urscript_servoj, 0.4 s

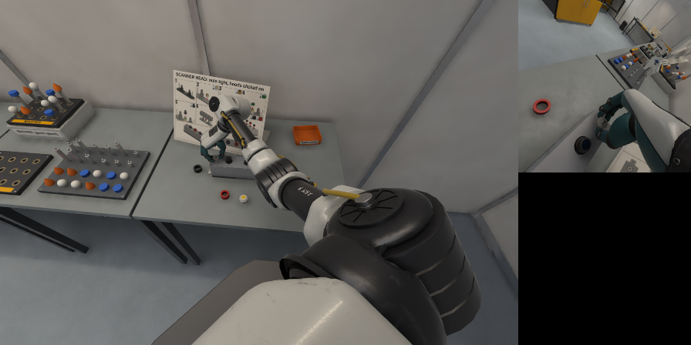R joints 40 17 61 48 -88 -68, 570 -286 915, 0 0 -100, 46 89 0, 17, tips 14 30 124, 24 61 125, 7 61 125, -10 43 56, -22 42 51. Torso joints 445. Base. Head -41 53. Camera 50 -53 1539, 45 -40 -80, -66 -75 0
servoj([0.6930, 0.3011, 1.0701, 0.8365, -1.5427, -1.1843])
rq_move(210)
set_thumb([0.014, 0.030, 0.124])
set_index([0.024, 0.061, 0.125])
set_middle([0.007, 0.061, 0.125])
set_ring([-0.010, 0.043, 0.056])
set_little([-0.022, 0.042, 0.051])
set_torso([0.445])
set_base([0.000, 0.000, 0.0000])
set_head([-0.7192, 0.9207])

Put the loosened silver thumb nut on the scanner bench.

servoj([0.6969, 0.3032, 1.0685, 0.8405, -1.5518, -1.1900])
rq_move(250)
set_thumb([0.016, 0.044, 0.120])
set_index([0.022, 0.053, 0.122])
set_middle([0.006, 0.055, 0.122])
set_little([-0.021, 0.041, 0.051])
set_base([0.000, 0.000, 0.0003])
